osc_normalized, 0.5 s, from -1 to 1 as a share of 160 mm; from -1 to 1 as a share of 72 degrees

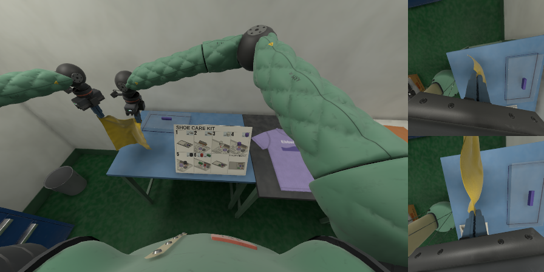R 680 349 290, -1 12 -99, 100 5 0, 2. L 695 545 309, 0 0 -100, 90 -44 0, 2. Base. Head 0 48. Camera 143 9 773, 66 -1 -75, 0 -100 1

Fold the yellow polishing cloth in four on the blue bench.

[0.131, -0.003, -0.024, -0.153, 0.001, -0.065, 1.00, 0.108, 0.011, -0.142, -0.003, -0.001, 0.268, 0.99, 0.000, 0.000, 0.000, 0.000, 0.000]
